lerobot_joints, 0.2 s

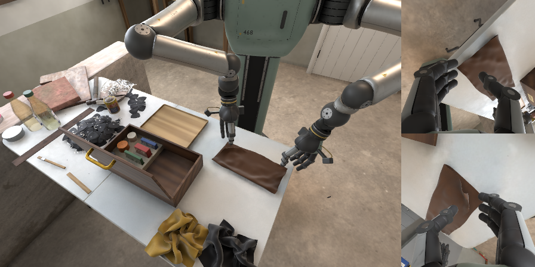R joints 90 25 -113 133 -71 -35 -3, 393 -73 59, 32 12 -94, -90 -28 -34, 40, tips 0 -29 145, 23 28 147, 0 28 146, -23 28 146. L joints 97 51 -121 119 -45 -9 -90, 474 163 59, 17 -31 -94, 44 -83 35, 40, tips 0 30 145, 23 -28 147, 0 -28 147, -23 -28 147. Torso joints 681. Base. Camera 978 -32 729, -65 -18 -74, -22 97 -4
{"right_j1.pos": 90.0, "right_j2.pos": 25.4, "right_j3.pos": -113.1, "right_j4.pos": 132.6, "right_j5.pos": -70.6, "right_j6.pos": -35.5, "right_j7.pos": -3.2, "right_grip.pos": 31, "right_thumb_x.pos": 0.0, "right_thumb_y.pos": -29.3, "right_thumb_z.pos": 144.9, "right_index_x.pos": 23.0, "right_index_y.pos": 27.5, "right_index_z.pos": 147.0, "right_middle_x.pos": 0.0, "right_middle_y.pos": 28.1, "right_middle_z.pos": 146.2, "right_ring_x.pos": -23.0, "right_ring_y.pos": 28.1, "right_ring_z.pos": 146.4, "left_j1.pos": 97.3, "left_j2.pos": 51.3, "left_j3.pos": -121.0, "left_j4.pos": 119.4, "left_j5.pos": -44.6, "left_j6.pos": -8.9, "left_j7.pos": -90.3, "left_grip.pos": 32, "left_thumb_x.pos": 0.0, "left_thumb_y.pos": 29.6, "left_thumb_z.pos": 144.8, "left_index_x.pos": 23.0, "left_index_y.pos": -27.7, "left_index_z.pos": 146.7, "left_middle_x.pos": 0.0, "left_middle_y.pos": -28.0, "left_middle_z.pos": 146.6, "left_ring_x.pos": -23.0, "left_ring_y.pos": -27.9, "left_ring_z.pos": 146.6, "t1.pos": 681.0, "forward.pos": 0.0, "left.pos": 0.0, "turn_left.pos": 0.0}

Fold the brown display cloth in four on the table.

{"right_j1.pos": 92.8, "right_j2.pos": 24.7, "right_j3.pos": -113.5, "right_j4.pos": 134.0, "right_j5.pos": -70.6, "right_j6.pos": -33.5, "right_j7.pos": -1.2, "right_grip.pos": 32, "right_thumb_x.pos": 0.0, "right_thumb_y.pos": -29.4, "right_thumb_z.pos": 144.9, "right_index_x.pos": 23.0, "right_index_y.pos": 27.9, "right_index_z.pos": 147.1, "right_middle_x.pos": 0.0, "right_middle_y.pos": 28.9, "right_middle_z.pos": 146.3, "right_ring_x.pos": -23.0, "right_ring_y.pos": 28.3, "right_ring_z.pos": 146.4, "left_j1.pos": 98.8, "left_j2.pos": 52.0, "left_j3.pos": -120.5, "left_j4.pos": 120.4, "left_j5.pos": -45.9, "left_j6.pos": -7.9, "left_j7.pos": -89.5, "left_grip.pos": 32, "left_thumb_x.pos": 0.0, "left_thumb_y.pos": 30.0, "left_thumb_z.pos": 145.1, "left_index_x.pos": 23.0, "left_index_y.pos": -28.1, "left_index_z.pos": 147.1, "left_middle_x.pos": 0.0, "left_middle_y.pos": -28.3, "left_middle_z.pos": 146.4, "left_ring_x.pos": -23.0, "left_ring_y.pos": -28.0, "left_ring_z.pos": 146.8, "t1.pos": 682.3, "forward.pos": 0.0, "left.pos": 0.0, "turn_left.pos": 0.0}
